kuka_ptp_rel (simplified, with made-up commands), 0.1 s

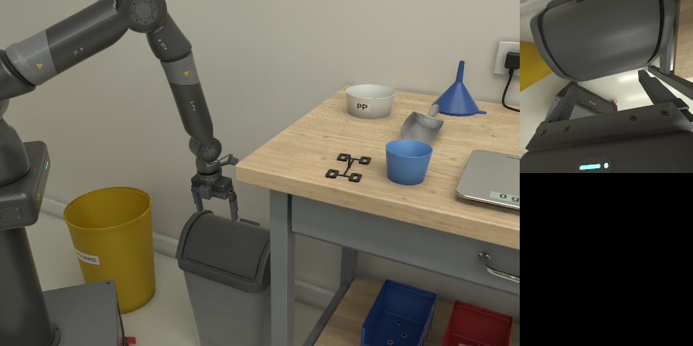R joints 2 59 8 108 -13 7 -32, 580 70 586, 11 10 -99, 72 -69 1, 110. Camera 377 -1177 1325, 23 87 -44, 96 -27 -2

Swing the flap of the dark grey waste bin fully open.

PTP_REL {A1 -0.06, A2 0.66, A3 -0.14, A4 -0.26, A5 -0.06, A6 -0.41, A7 -0.02}
